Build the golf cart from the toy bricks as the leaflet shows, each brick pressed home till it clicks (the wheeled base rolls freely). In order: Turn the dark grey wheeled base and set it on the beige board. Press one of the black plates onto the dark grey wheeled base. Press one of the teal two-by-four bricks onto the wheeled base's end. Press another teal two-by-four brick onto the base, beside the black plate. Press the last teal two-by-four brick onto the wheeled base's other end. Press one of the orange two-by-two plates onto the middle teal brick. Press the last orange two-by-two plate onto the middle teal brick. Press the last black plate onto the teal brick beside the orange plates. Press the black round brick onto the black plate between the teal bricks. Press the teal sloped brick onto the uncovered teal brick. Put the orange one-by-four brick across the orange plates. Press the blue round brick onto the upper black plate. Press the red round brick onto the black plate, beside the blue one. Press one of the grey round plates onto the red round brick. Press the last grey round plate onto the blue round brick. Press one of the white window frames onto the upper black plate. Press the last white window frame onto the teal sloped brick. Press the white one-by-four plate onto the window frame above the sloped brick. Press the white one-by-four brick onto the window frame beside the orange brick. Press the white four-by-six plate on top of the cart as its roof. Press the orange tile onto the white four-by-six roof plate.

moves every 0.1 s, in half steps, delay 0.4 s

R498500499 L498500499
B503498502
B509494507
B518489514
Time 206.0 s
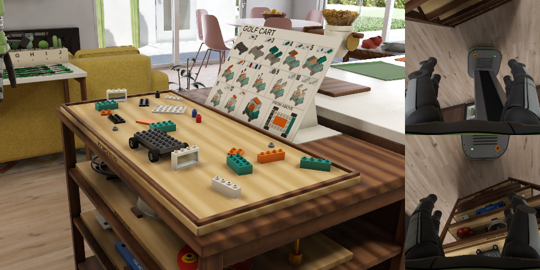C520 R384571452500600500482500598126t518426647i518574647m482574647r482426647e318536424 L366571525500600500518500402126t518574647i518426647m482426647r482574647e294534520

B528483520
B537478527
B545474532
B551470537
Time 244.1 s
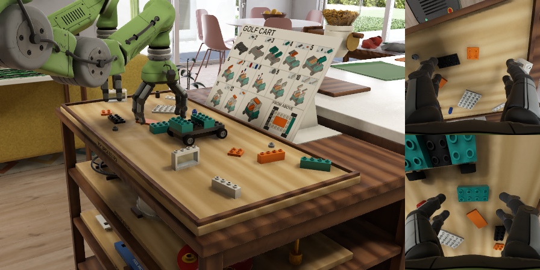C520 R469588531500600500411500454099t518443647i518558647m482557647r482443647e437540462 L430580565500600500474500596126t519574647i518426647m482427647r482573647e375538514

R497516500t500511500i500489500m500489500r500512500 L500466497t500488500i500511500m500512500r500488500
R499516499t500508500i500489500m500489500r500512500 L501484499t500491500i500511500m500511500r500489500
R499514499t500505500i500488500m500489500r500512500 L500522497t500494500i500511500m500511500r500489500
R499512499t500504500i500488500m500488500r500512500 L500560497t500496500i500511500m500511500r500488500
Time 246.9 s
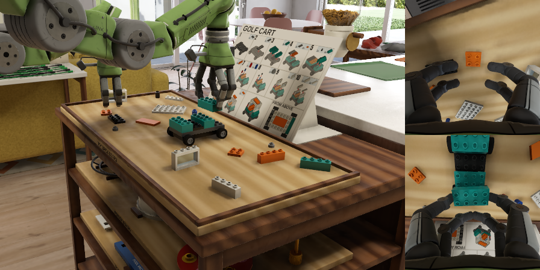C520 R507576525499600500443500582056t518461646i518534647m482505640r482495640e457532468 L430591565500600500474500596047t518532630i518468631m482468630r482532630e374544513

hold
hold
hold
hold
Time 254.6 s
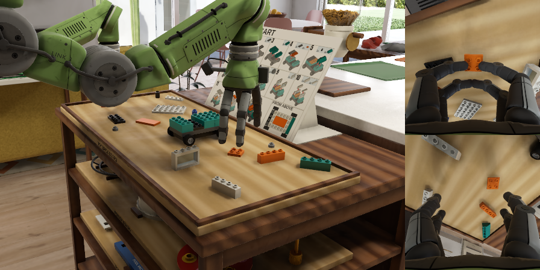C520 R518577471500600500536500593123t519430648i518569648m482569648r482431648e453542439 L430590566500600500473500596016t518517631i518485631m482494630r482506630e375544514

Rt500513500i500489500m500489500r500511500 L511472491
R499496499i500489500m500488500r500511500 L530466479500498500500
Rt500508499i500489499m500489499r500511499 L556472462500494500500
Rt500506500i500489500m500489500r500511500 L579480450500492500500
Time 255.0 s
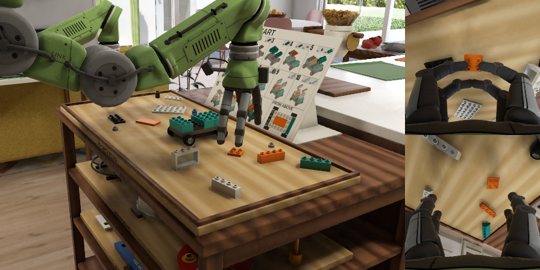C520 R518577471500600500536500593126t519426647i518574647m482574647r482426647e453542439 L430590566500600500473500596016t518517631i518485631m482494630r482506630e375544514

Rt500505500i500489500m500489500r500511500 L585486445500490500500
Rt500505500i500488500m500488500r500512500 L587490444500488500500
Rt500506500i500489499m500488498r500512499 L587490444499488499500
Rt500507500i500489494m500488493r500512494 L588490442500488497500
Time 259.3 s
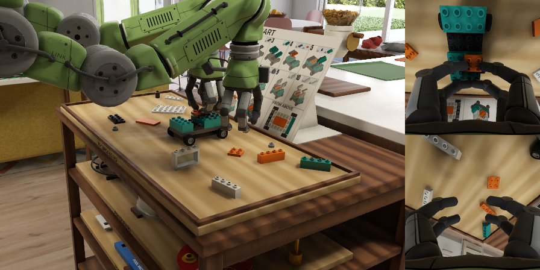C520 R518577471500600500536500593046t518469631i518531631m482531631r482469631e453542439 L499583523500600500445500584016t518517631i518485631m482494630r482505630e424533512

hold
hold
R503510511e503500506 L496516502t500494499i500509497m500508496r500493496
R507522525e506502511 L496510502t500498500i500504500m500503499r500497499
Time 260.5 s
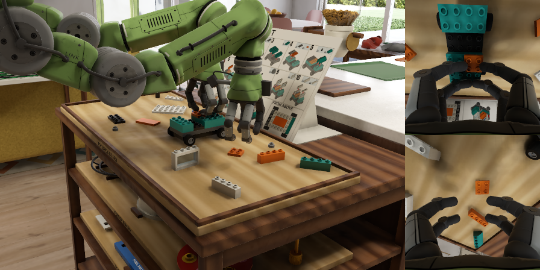C520 R521587481499600499536501593047t518468631i518531631m482531631r482468631e456543443 L499585523500600499445500584019t518519629i518484629m482492630r482507631e424533512

L442490525t500508506i500490508
L421500536500502500500t500503502i500497502
R496498502 L410508542i500502496r500503501
L407510542500504503500
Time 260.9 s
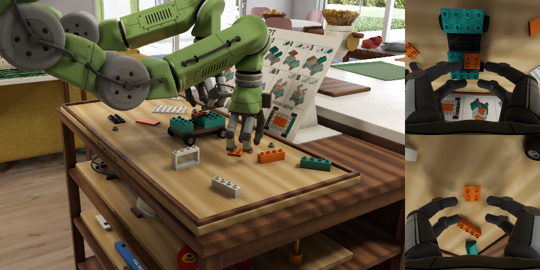C520 R522594485500600500536500593047t518468631i518531631m482531631r482468631e457546445 L498580524500600500445500584040t518529631i518473631m482479631r482521631e422532512

L407512542t500499499
L407512542500504503500
R499500499 L407512542
L406512541500502503500
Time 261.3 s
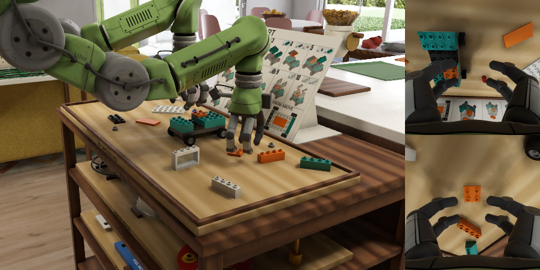C520 R522594485500600500536500593047t518468631i518531631m482531631r482468631e457546445 L481580532501600500446501584055t518536636i518464636m482465635r482535635e406539514

L406512541500502503500
L407516542500504503500
L415528539
L426540533
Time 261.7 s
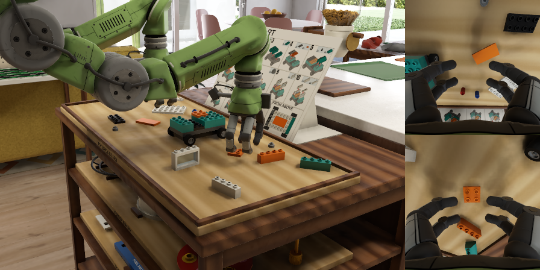C520 R522594485500600500536500593047t518468631i518531631m482531631r482468631e457546445 L462582541501600500448501586054t518535635i518465635m482465635r482536635e390543514

L454544520
L480540507
L496524502
L499510499
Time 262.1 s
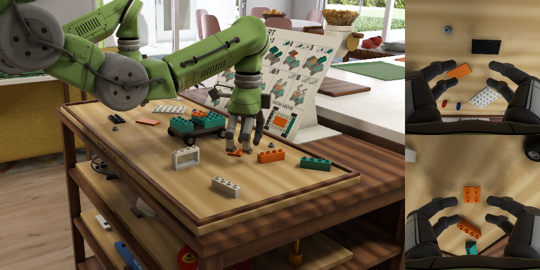C520 R522594485500600500536500593047t518468631i518531631m482531631r482468631e457546445 L444587549501600500450501587054t518535635i518465635m482465635r482536635e378546512

hold
hold
L497498500
hold
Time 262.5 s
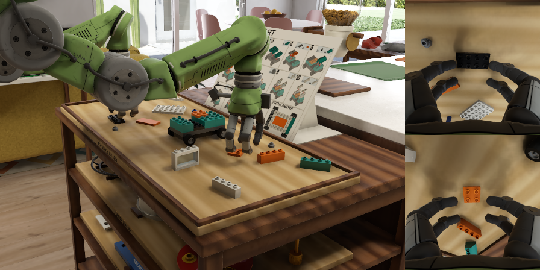C520 R522594485500600500536500593047t518468631i518531631m482531631r482468631e457546445 L440594551500600500450500587054t518535635i518465635m482465635r482536635e376549511

Rt500502500i500497500m500497500r500503500
R496502499t500504500i500495500m500495500r500505500 L500502500
R494506497500502500500i500495500 L499504501501502499500
R494508497t500506500i500495500m500495500r500505500 L497506500
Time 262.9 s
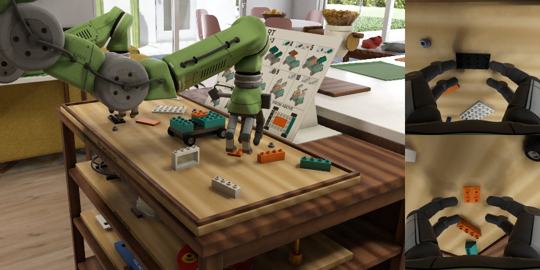C520 R522594485500600500536500593047t518468631i518531631m482531631r482468631e457546445 L439594551500600500450500587054t518535635i518465635m482465635r482536635e376549511

R496508499i500495500m500495500r500505500 L497506497
R496506499i500495500m500495500r500505500 L499504499
R499504499t500502500i500495500m500495500r500505500 L499502499
Rt500502500i500495500m500495500r500505500
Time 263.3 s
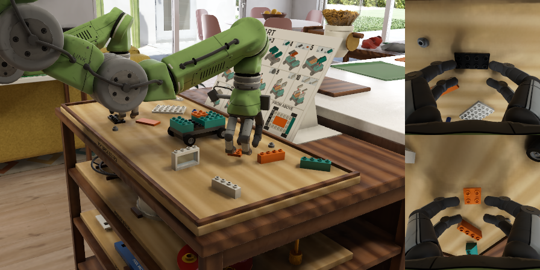C520 R521595485500600500537500593039t518472631i518527631m482527631r482473631e457546445 L440595551500600500451500587054t518535635i518465635m482465635r482536635e376550511

R499502499t500503500i500495500m500495500r500505500 L499500499
Rt500504500i500495500m500495500r500505500
Rt500504500i500495500m500495500r500505500
Rt500504500i500495500m500495500r500505500
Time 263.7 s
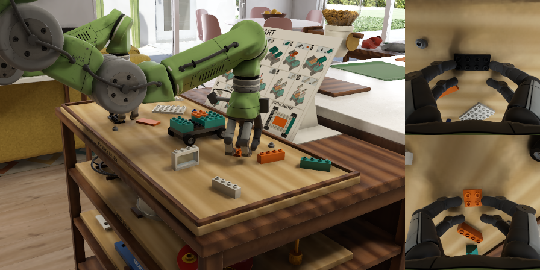C520 R521597485500600500537500593029t518476631i518521631m482521631r482478631e456547445 L440596551500600500451500587054t518535635i518465635m482465635r482536635e376550511

Rt500504500i500495500m500495500r500505500
Rt500504500i500495500m500495500r500505500
Rt500499499i500500499m500495500r500505500
Rt500499499i500500499m500495500r500505500
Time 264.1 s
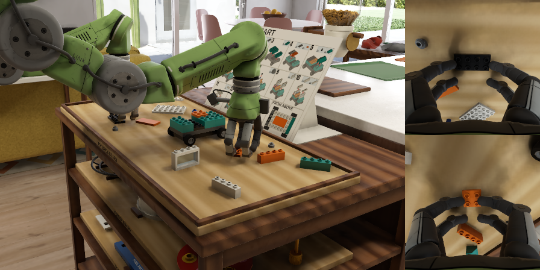C520 R521597485500600500537500593018t518481631i518515631m482515631r482485631e456547445 L440596551500600500451500587054t518535635i518465635m482465635r482536635e375550511

Rm500495500r500505500
Rm500495500r500505500
Rt500504499i500498499m500498499r500502499
Rt500507498i500493497m500495497r500505497
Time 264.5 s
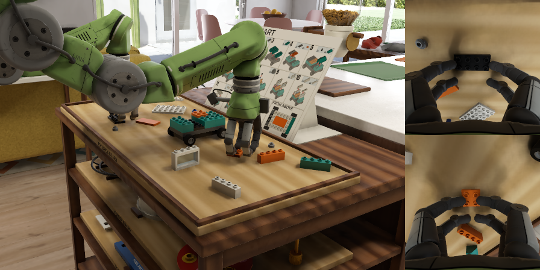C520 R521597485500600500537500593017t518481631i518514631m482509631r482490631e456547445 L440596551500600500451500587054t518535635i518465635m482465635r482536635e376550511

Rt500510497i500489495m500491494r500509494
R499496499t500510496i500487494m500490494r500510494
R499492499i500487493
R499482499
R499474499
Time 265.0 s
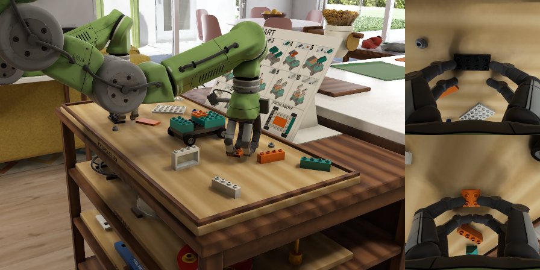C520 R521597485500600500537500593016t518482631i518515631m482506630r482494630e456547445 L440596551500600500451500587054t518535635i518465635m482465635r482536635e375550511

R499472499
R499476499
R499484499
hold
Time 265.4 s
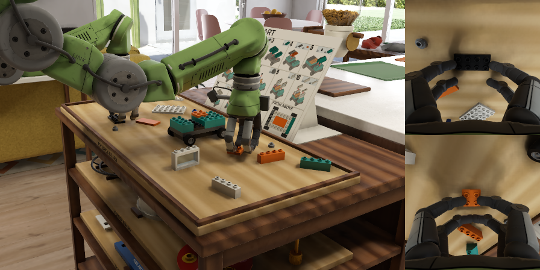C520 R521594485500600500537500593016t518483632i518515631m482506630r482494630e456547445 L440596551500600500451500587054t518535635i518465635m482465635r482536635e376550511

hold
hold
hold
hold
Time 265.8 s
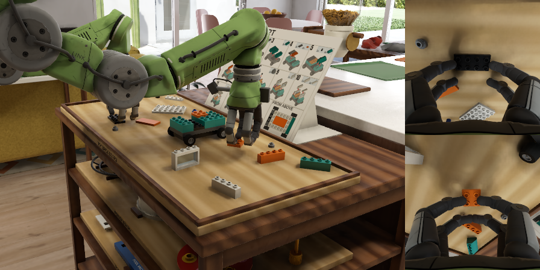C520 R521591485500600500537500593016t519483632i518515631m482506630r482494630e457545445 L440596551500600500451500587054t518535635i518465635m482465635r482536635e375550511

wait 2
R494480503500502500500
R488464513500506500500
R473460535500522500500
R457466556500540500500
R446470570500554500500 L499500499
R444476573500560500500
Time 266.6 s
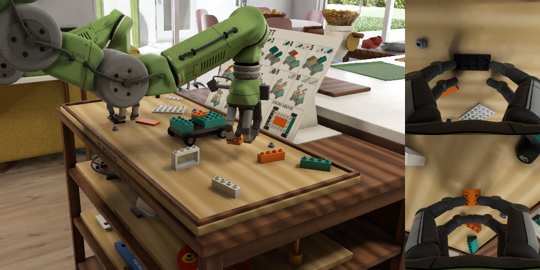C520 R520587486500600500539500592016t519483632i518515631m482506630r482494630e457544446 L440596551500600500451500587054t518535635i518465635m482465635r482536635e375550511

R445484569500556500500e487490535 L499498499
R450490563501544501500e487490532
R464498545501528501500e491494522
R478510524501514501500
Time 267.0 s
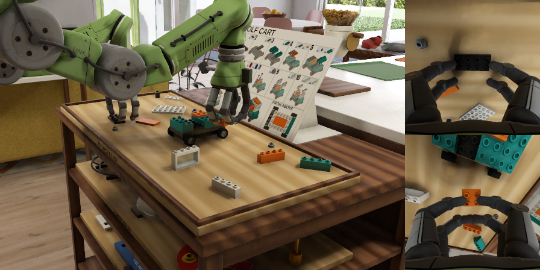C520 R512581498501600500565500576016t519483632i518515631m482506630r482494630e455542450 L440596551500600500451500587054t518535635i518465635m482465635r482536635e376550511

R490508507
hold
hold
hold
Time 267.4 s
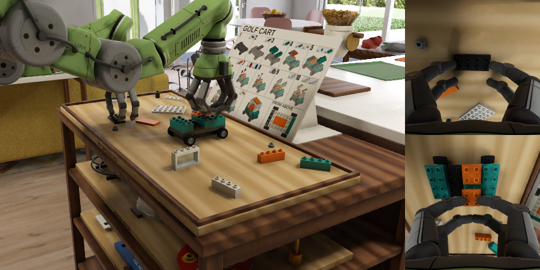C520 R503581510500600499584500555016t519483632i518515631m482506630r482494630e452541457 L440596551500600500451500587054t518535635i518465635m482465635r482536635e375550511

hold
hold
hold
hold
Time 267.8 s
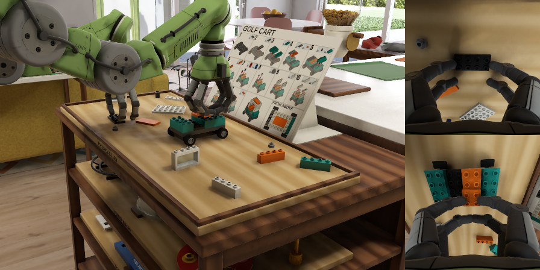C520 R502581511500600500584500554016t519483632i518515631m482506630r482494630e452542457 L440596551500600500451500587054t518535635i518465635m482465635r482536635e375550511

hold
R499498499
hold
R503502497500498500500
R503504497
R501506499
R499506499
R497504500
R497502500
R496504499
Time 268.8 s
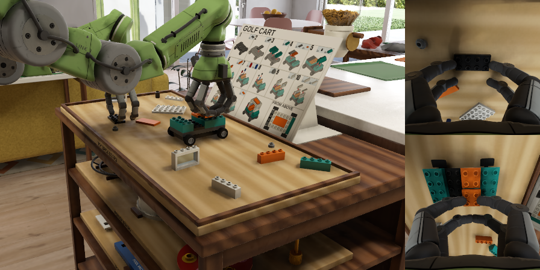C520 R503582511500600500583500555016t519483632i518515631m482506630r482494630e452542457 L440596551500600500451500587054t518535635i518465635m482465635r482536635e375550511

R497508497
R496516496
R496524496
R494530495
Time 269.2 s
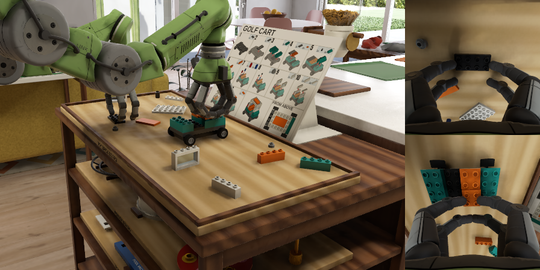C520 R503583511500600500583500555016t518483632i518515632m482506630r482494630e452542457 L440596551500600500451500587054t518535635i518465635m482465635r482536635e375550511

R494532495497500500500
R494530495
hold
hold
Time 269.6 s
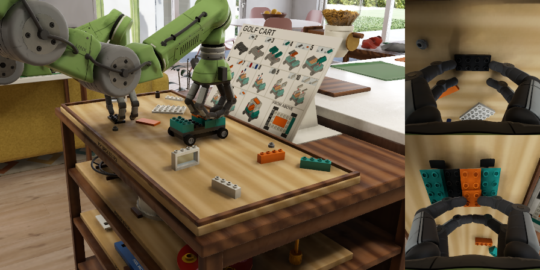C520 R503584511500600501583499555017t518484630i518516630m482506630r482494630e452543457 L439596551500600500451500587054t518535635i518465635m482465635r482536635e376550511

hold
hold
hold
R497522494
